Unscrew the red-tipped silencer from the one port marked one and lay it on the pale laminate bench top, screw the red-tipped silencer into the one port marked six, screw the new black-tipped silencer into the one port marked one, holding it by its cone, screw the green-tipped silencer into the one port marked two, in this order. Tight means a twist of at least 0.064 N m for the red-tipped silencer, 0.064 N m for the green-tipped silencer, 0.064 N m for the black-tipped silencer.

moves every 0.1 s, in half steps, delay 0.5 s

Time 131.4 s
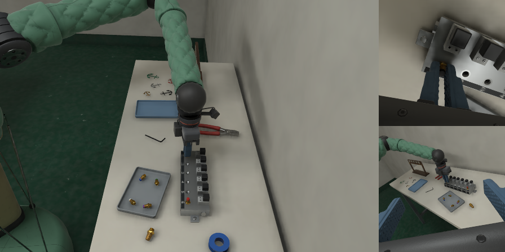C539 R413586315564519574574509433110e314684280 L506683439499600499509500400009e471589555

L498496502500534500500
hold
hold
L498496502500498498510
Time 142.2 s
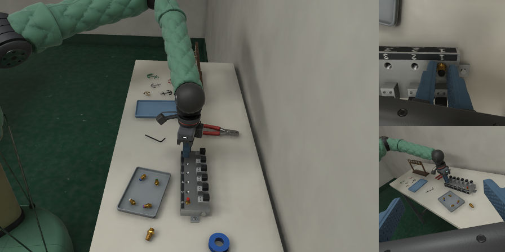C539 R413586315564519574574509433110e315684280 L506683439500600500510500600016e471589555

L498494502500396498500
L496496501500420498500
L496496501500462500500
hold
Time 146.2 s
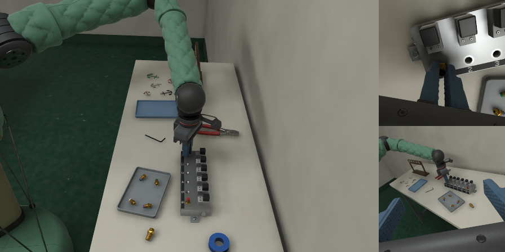C539 R413586315564519574574509433110e315684280 L506683439500600500446500416009e471589555

hold
L498496502500500500510
L498496502500500500507
hold
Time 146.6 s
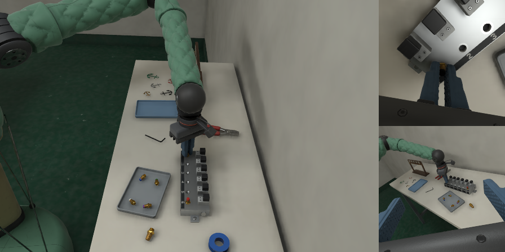C539 R413586315564519574574509433110e315684280 L506683439500600500417500444009e471588554

L496496501
hold
L496496501500488500500
L497496503500472500500
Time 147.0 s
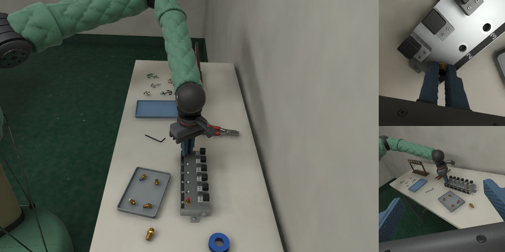C539 R413586315564519574574509433110e315684280 L506683439500600499417500445018e471588555

L498496502500452500500e508488488
L498496502500432500500
L497496503500416500500
L496496501500402500500e510484481
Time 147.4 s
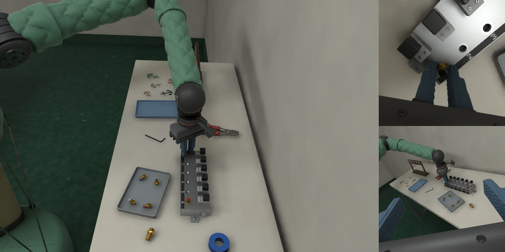C539 R413586315564519574574509433110e315684280 L506683439500600499417500444016e471588555

L496496501500398500500
L497496503500394500500
L497496503500394500500e509484484
L496496501500394500500
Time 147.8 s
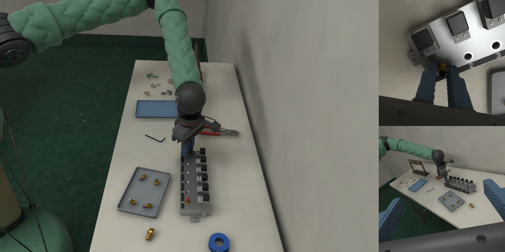C539 R413586315564519574574509433110e314684280 L507683439500600499441499419016e471589555

L498496500500396500500e509486486
L498494500500396500500
L497496503500394500500
L497496503500394500500
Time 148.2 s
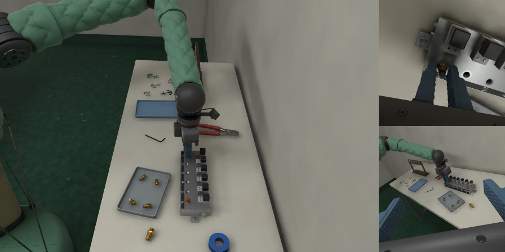C539 R413586315564519574574509433110e314684280 L506683439500600499524499403016e471589555

L496496501500394500500
L498494500498394500500e509490484
L498496502498392500500
L497496503500392500500
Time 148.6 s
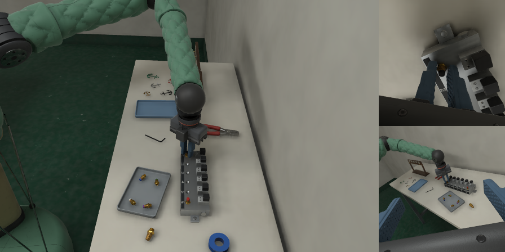C539 R413586315564519574574509433110e314684280 L506683439501600500587499450016e471589555

L496494501500396500500
L496496501500396500500e509488486
L497496503500394500500
L498496502498394500500
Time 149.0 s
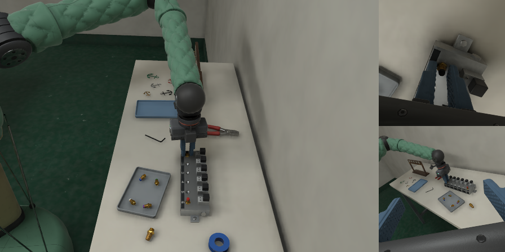C539 R413586315564519574574509433110e314684280 L506683439501600500596500528016e471589555

L498496500498396500500
L496496501500394500500
L496496501500392500500
L498496502500394500500e508492488
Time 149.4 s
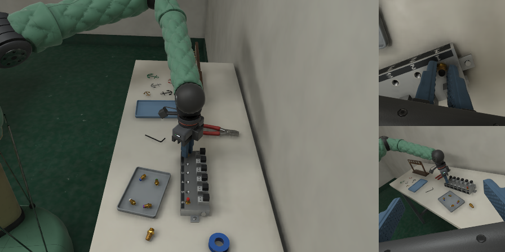C539 R413586315564519574574509433110e314684280 L506683439501600500546500589016e471589555

L498496502500396500500
L497496503498396500500
L496494501500396500500
L496496501500424500500
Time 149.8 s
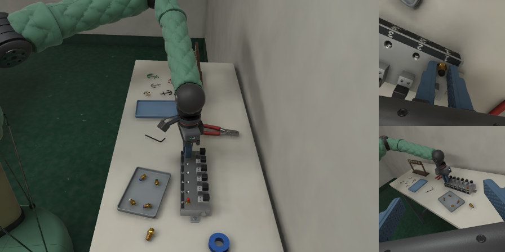C539 R413586315564519574574509433110e314684280 L506683439500600500477500597016e471589554

L498496500500464498500
hold
L497496503500500500500
L497496503500502500484
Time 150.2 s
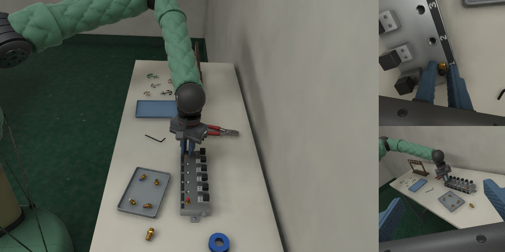C539 R413586315564519574574509433110e314684280 L506683439500600499410500543016e471590555

hold
L496494501500500502500
L496494501500508502500
L496494501500522500500
